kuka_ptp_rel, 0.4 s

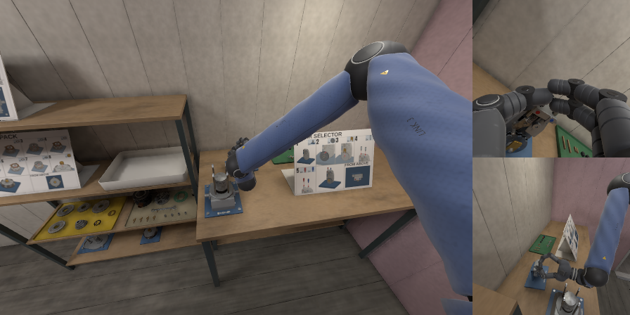R joints 109 -3 -130 114 -66 -89 -111, 807 194 1002, 93 36 1, 26 -70 66, 0, tips 0 -10 158, 15 4 159, -15 8 161. Torso joints 624. Base. Camera 140 22 1452, 76 21 -62, 27 -96 0

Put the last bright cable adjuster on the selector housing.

PTP_REL {A1 0.87, A2 -0.72, A3 -0.91, A4 -0.04, A5 0.55, A6 1.05, A7 1.14}
